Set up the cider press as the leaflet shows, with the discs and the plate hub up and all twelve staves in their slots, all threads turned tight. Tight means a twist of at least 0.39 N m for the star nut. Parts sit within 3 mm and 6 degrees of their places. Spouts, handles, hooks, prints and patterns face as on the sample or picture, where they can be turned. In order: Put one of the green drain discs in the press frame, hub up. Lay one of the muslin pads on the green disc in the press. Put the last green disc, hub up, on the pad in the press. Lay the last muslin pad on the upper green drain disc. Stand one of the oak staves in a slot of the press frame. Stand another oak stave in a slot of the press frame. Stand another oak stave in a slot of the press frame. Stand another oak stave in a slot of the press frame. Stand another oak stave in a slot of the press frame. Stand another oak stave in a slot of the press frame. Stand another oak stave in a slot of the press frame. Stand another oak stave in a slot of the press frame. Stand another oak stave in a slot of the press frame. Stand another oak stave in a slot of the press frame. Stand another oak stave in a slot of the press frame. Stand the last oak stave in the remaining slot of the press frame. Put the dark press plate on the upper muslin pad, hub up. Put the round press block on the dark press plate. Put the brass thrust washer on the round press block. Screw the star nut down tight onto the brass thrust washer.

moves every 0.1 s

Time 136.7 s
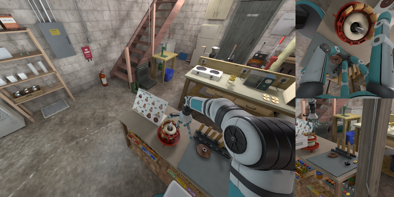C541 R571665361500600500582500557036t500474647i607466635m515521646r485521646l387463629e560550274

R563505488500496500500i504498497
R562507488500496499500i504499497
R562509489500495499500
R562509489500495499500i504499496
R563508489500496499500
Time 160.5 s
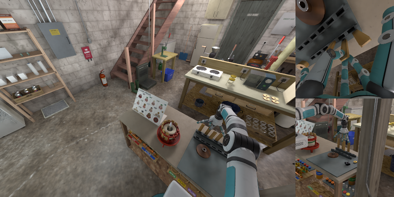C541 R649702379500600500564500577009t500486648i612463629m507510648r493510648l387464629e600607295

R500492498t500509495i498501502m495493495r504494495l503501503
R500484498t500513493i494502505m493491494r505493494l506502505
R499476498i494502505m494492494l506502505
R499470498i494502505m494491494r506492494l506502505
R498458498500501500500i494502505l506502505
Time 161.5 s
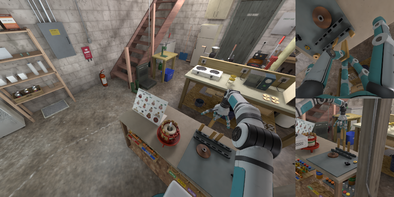C541 R642664378501600501570499572007t500488646i598468640m506509647r493509647l402468640e593582290

R456460496499514501500i493502504l507502504
R448470496500516501500i494502503l506502503
R443481495500518500500i495502503
R440489495500519500500
R439497495500519500500
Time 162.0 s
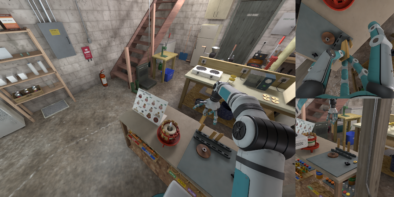C541 R614650377501600500588499547007t500488646i590471645m506509647r493509647l410471645e579564284

R440502495500520501500
R440505495500520501500
R440507495500519501500
R443509495500518500500
R449512495500516500500m496490495
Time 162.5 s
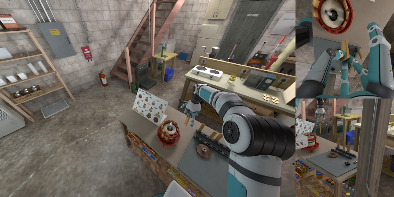C541 R582653376501600500599499513007t500488646i589471645m506509647r493509647l410471645e565556280

R463515497500512501500
R478517497500508501500
R490514498
R497509498
hold
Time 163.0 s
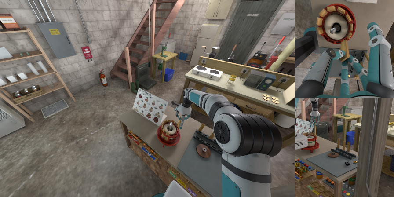C541 R570661375500600500600500500007t500488646i589471645m507509647r493509647l410471645e561557282

R500500498
hold
hold
R501502499501500500500
R502506499502500500500
R501508499
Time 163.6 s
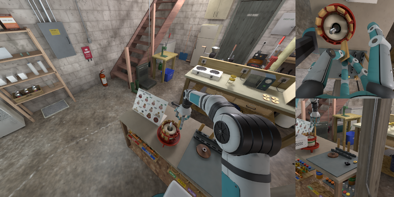C541 R570662375500600500600500500007t500488646i589471645m507509647r493509647l410471645e562557282

R501509499
R500516499
R500524498
R500529497
R500532497
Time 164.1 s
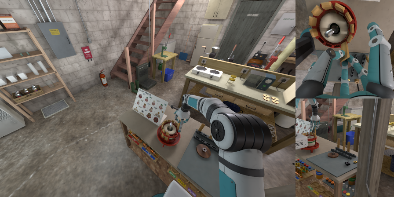C541 R571674375500600501600500500007t500488646i589471645m507509647r493509647l410471645e562561285

R500532498m496490494r504492495
R500529498
R500521498
R500515498
R500512498
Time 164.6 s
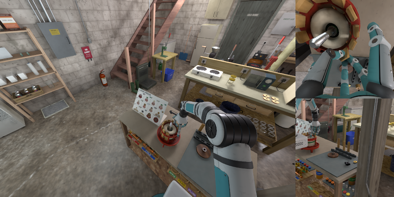C541 R571688375500600501600500500007t500488646i589471646m507509647r493509647l410471645e562567290

R500511499
R500506499
hold
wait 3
Rt500506497m498494497r502496498
Rt500499500m500499500r500499500
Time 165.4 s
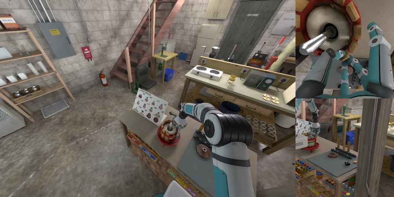C541 R571692375500600501600500500007t500487646i589471646m507509647r493509647l410471645e562569291

Rm500501500r500501500
R500498499m501501500r500501500
R500493498t500500499r499501499
R500488498t500499499m501501499
R500482498t500495499i502499499m503504499r497504499l498500499
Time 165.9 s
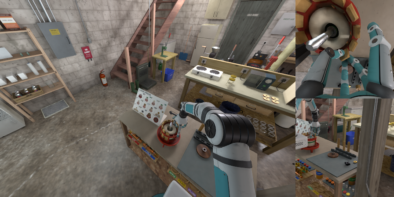C541 R571688375500600501600500500012t500485646i589471645m508511647r492511646l410471645e562567290

R502478499t500491500i512496493m507508499r495507500l489496494
R508475498500498500500t500489501i513496492m508510500r494509501l484495491
R518475497500495500500i513496492r495508501
R535480495500490500500t500496500i512496491l488496491
R551486494500485500500t500499500i511496491m501502500l491497493
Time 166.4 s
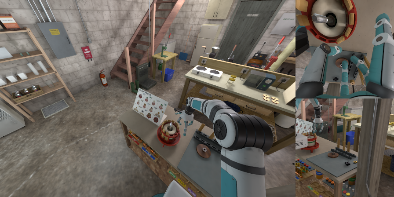C541 R582677374500600501599500511036t500474647i606466635m515521647r485521647l393465634e566562286

R561493493500482500500
R564499492499481500500i505498496l496499496
R565503492499480499500
R565504492500480499500
R565507492500480500500
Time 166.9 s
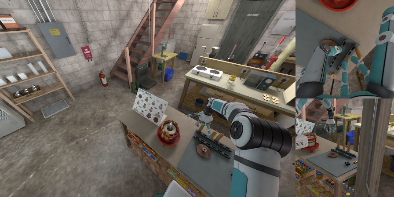C541 R616678370499600501589500546036t500474647i613463629m515521646r485521647l388464629e581567286

R565509492500481500500
R564512492500481499500
R561515492500481499500
R553521493500483499500
R543525495501487499500
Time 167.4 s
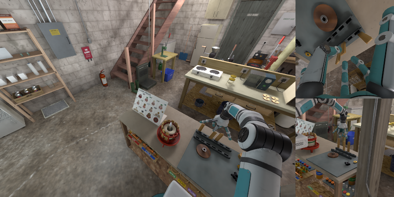C541 R648687367499600500568500573036t500474647i612463629m515521646r485521647l388464629e597581287

R526523496501492499500
R511518497
R503509498500499499500
R500503499
hold
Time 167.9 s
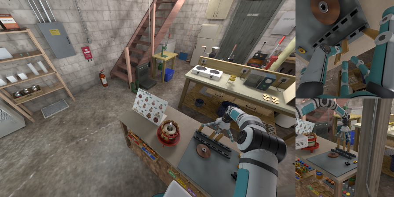C541 R653694366500600500564500576036t500474647i612463629m515521646r485521647l388464629e601589289

hold
hold
R500503499t500504500m498498500r502496499
R499509499500499500500t500505500m497496500r503495499
R499514499t500505500
R499515499t500505500m497496500r503496500
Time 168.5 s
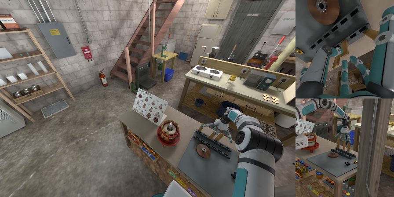C541 R653699366500600500564500577027t500479647i612463629m513518647r488517646l388464629e601591289

R500512498t500505500m497496500r503497500
R500506498t500505500m497496500r503496500
R500502498t500505500m497496500r503496500
Rt500505500m497496500r503496500
Rt500506500m497496500r503496500
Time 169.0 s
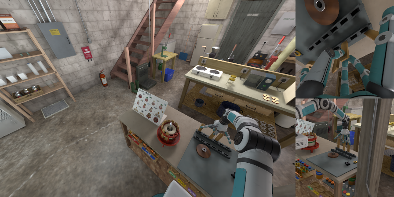C541 R653702366500600500564500577013t500486647i612463629m509513647r492512647l388464629e602593290

Rt500506500m497495500r503496500
Rt500502500m497495500r503495500
R500498498t500504498m498497498r501497498
R500492498t500508495i498501502m496495496r503494496l502500502
R500484499t500513492i495502505m495493494r505493494l505501504
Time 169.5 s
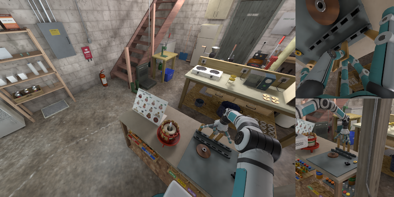C541 R653700366500600500564500577009t500488647i612463630m507511647r493510647l388464630e602593290

R500476499i494502505m495492494r506492494l506502505
R498472498500499500500t500512493i494502505m495491494r506491494l506502505
R491468497500498500500i494502505l506502505
R480466497500496500500i494502505l506502505
R464465495500493500500i494502505l506502504
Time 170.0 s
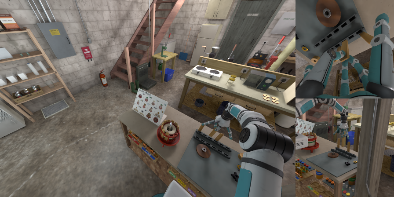C541 R646684366501600500560500580008t500489647i603466638m507511646r493510647l397467637e597581287

R451466493500490501500l506502504
R443468493500489501500l506502504
R440471493500488500500l507502504
R439474493500488500500l507502504
R438476492499488501500l507502504
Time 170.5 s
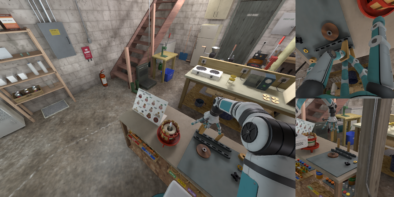C541 R618670363501600501544499590008t500489647i600467640m507511646r493510647l406469642e581560279

R438477492499488501500
R438478493500488501500
R437480493500488501500
R436481492500487500500
R436483492500487500500
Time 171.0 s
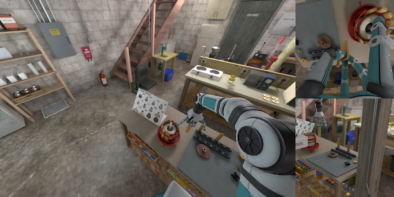C541 R581658360501600501519499598008t500489647i600467640m507511646r493510647l410471645e566549271

R437485493500488501500
R441491493499489501500
R448498493499489501500
R462507495500492501500
R477513496500496501500
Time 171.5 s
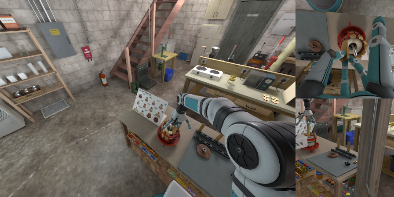C541 R554658358500600500501500600008t500489647i600467640m507511646r493510647l410471645e556546267

R491513498
R498510499500499500500
hold
R500500498
Rr505490495l501500500
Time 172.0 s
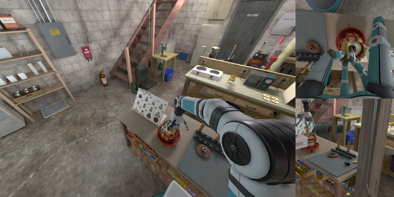C541 R553661357500600500500500600008t500489647i600467640m507511646r493510647l410471645e554547269

hold
hold
R501503498
R501507498
R500509498
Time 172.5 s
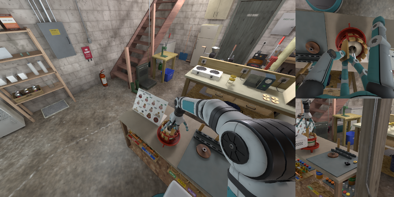C541 R553664357500600500500500600008t500489647i600467640m507511646r493510647l411471645e554547270

R500510498
R500516498
R500523499
R500529500
R499532500m496491495r505490493
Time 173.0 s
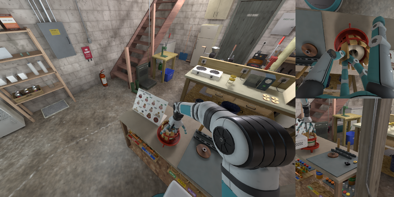C541 R553674358500600500500500600008t500489647i600467640m507511646r493510647l411471645e554551275

R499532499
R500529499
R500522499
R500516499
R500512498
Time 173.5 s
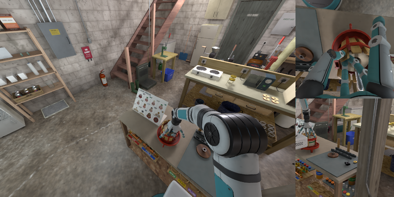C541 R552689358500600500500500600008t500489647i600467640m507510646r493510646l411471645e554557282

R500510499
R500506499
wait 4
Rt500506497m498496498r502495497
Rt500501500m500499500r500499500
Rt500499500m500501500r500501500
R500498499m501501500r500501500
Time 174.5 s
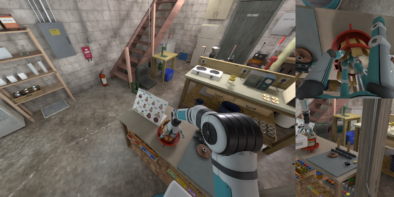C541 R552692358500600500500500600011t500487648i600467640m508511647r493511647l411471645e554559283

R500495499t500499499r499501499
R501489498m501501499
R501483498t500496499i501500499m503504500r497504500l498500499
R501478499t500491499i507498495m505507500r495506500l488496493
R506470501501502500500t500489500m506509501r493509501l487496492
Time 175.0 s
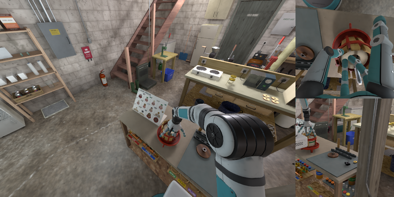C541 R553684358500600500500500600022t500481646i602467638m511516646r490515646l406469642e554556280

R513465503500503500500t500491500i508497493m505507500l487496492
R526467507500505500500i507498494l489497492
R539475512500507500500i507498494r498502500l491497494
R550486517500510500500l493498495
R557495520500511500500l495498496
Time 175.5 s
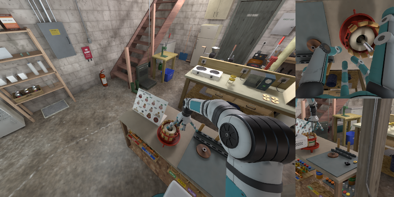C541 R572671365500600500514500599036t500474647i612464630m515521646r485521647l390464632e561553278

R559501520500512500500l496499497
R559505520500512500500
R558509519500511500500
R558511519501511499500
R558513519501511499500
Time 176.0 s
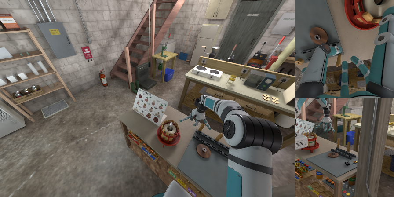C541 R601675375499600500533500595036t500474647i613463629m515521646r485521647l388464630e575566287

R557515519501511500500
R556518519500511500500
R554521518500511499500
R547524516501509499500
R537526512501507499500
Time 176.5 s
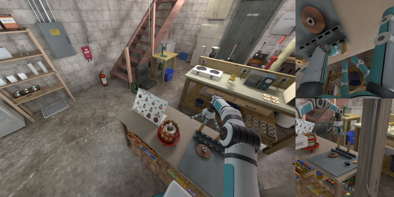C541 R632687386499600500552501586036t500474647i613463629m515521646r485521647l389464631e590592296

R522523506501505499500
R508518502
R502508500
hold
hold
hold
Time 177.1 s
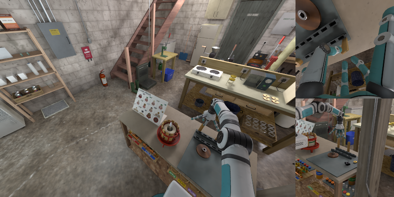C541 R636694387500600500554500584036t500474647i613463629m515521646r485521647l389464631e593604298

R498504499500494500500t500503500m498497500r502497500
R498510499500489500500t500505500m497496500r503496500
R498515498500490500500t500505500r503496500
R499514499501493500500t500505500m497496500r503496500
R499511498500496500500t500505500m497496500r503496500
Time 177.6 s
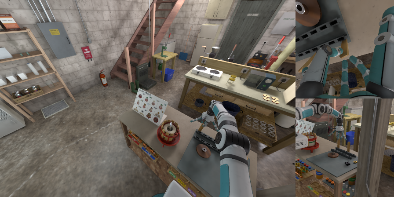C541 R635700387500600500542500591026t500479647i613463629m513517647r488517647l389464631e593607299

R500507498t500505500m497496500r503496500
Rt500505500m497496500r503495500
R500500498t500505500m497496500r503495500
Rt500505500m497496500r503495500
Rt500505500m497495500r504495500
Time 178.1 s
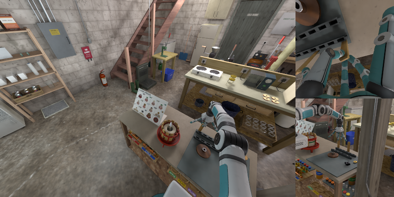C541 R636702387500600500541500591012t500486647i613463629m509512647r492511647l389464631e593610299

Rt500501500m497495500r504495500
R500498498t500503498m498497498r502497498
R500492498t500508495i498501502m496495495r504494495l501500501
R500484498t500513492i494502505m495493493r505493493l505501504
R499476498i493502506r505492494l507502506
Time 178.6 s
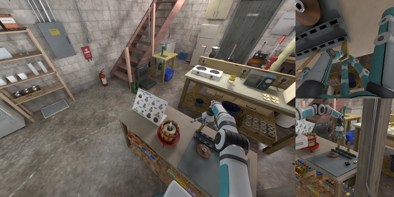C541 R636699387500600500541500591008t500488647i611464631m507510646r493509647l390464632e593607299

R498470497500499500500i494502505l507502506
R493463496500496500500t500511494i494502505m495492496r505491495l506502505
R486458494500491500500i494502505l505502504
R474456490500484500500i494502504l504501503
R464458486500478500500
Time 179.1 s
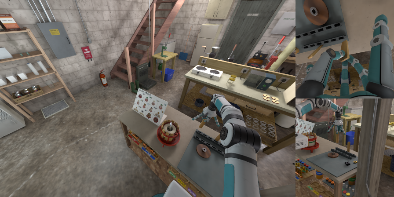C541 R629680385500600500528500596008t500488646i602467639m507510646r493509647l399467639e589589295

R459462485500475500500
R458468485500474501500i495501503
R458473484500473501500i494502504
R457475484500473500500
R457476485499473500500
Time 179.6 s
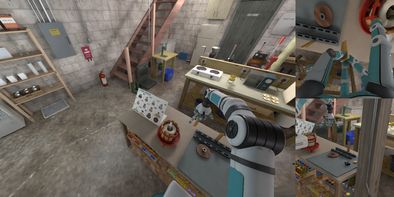C541 R606663378500600501479499598008t500488646i594469643m507510647r493509647l400467640e577565286

R457478485499473500500
R458480485500474501500i500500499m496492495r504491494
R458482484500474501500
R457485484499473500500
R458490485499474500500i497501501
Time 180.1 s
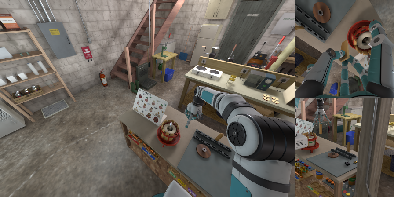C541 R583654371500600500434500575007t500488646i593470643m507510646r493509646l400467640e566553277

R462497487500476500500
R468505488500480501500
R478514491500486501500
R488519494500492500500
R495517497500497500500
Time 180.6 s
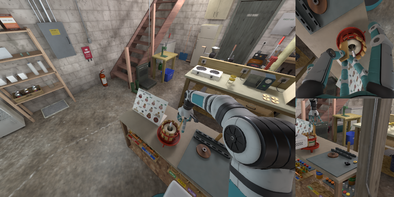C541 R569658366500600500414500551007t500488646i590471644m507510646r493509646l400467640e560551274

R498510498
R500504498
hold
hold
Ri499500501m497492496r503490495
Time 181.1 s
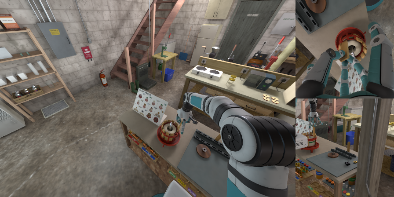C541 R568661366500600500414500550007t500488646i590471644m507510646r493509646l400467640e560552275

hold
hold
R500503498
R500508497499500499500
R500509498
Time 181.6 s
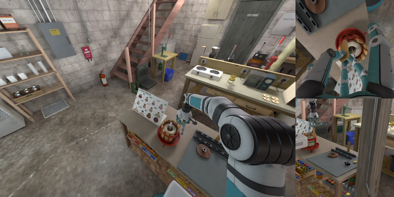C541 R568663366500600499414501550008t500488646i589471645m507510646r493509647l400467640e560552276

R500510499
R500516498
R500523498
R499529499
R499532499
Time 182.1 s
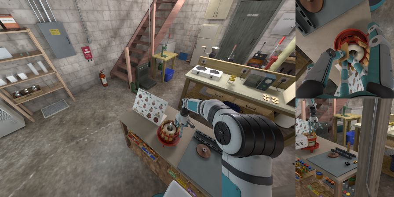C541 R568676366501600499414501550008t500488646i589471645m507510646r493509647l400467640e560556281

R500532499
R500529499
R500522499
R500515498
R500512499
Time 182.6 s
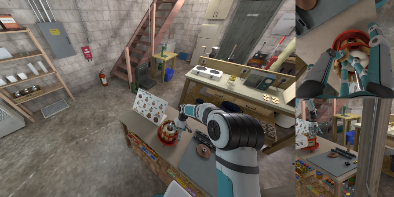C541 R567689366501600499414501550008t500488646i589471645m507510647r493509647l400467640e561562286

R500511498
R500506499
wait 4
Rt500506497m499496498r501495498
Rt500501500m499500500r501500500
Rt500499500m500501500r500501500
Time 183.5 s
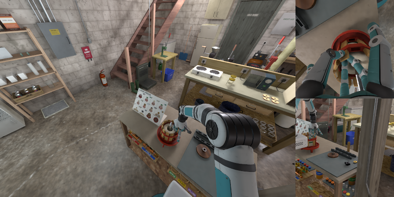C541 R567692366501600499414501550009t500487647i589471645m507510647r493509647l400467640e561564288

R500498498m501501500r499501500
R500494498t500499499
R500488498t500499499m501501499r499501499
R501483499t500495499i502500499m503504499r496504499l499500499
R502479499t500492500i512496493m505506500r495507500l494498495
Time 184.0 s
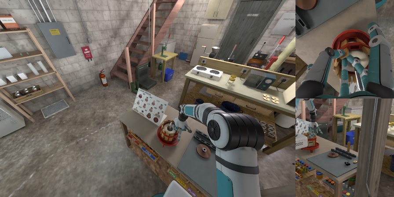C541 R568688366501600499414501550013t500484646i589471645m509512646r492511646l400467640e561562286

R509477498500503500500t500490500i513496492m506509500r493509500l491497493
R519476498500508500500i513496492m505507500r495508500l491497493
R536480497500516500500i512496491m503505500
R551485497500522500500t500498500i510497492l496499496
R561492496500526500500i508497493l496499496
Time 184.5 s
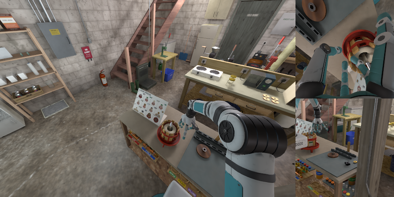C541 R582677366501600499426501568035t500475646i607465634m515521646r485521646l392465634e567558282

R565497496500528500500i505498495
R566500496501528500500l494498495
R566502497501528500500i502499499
R565504496500528500500i501500500
R565506496500529499500
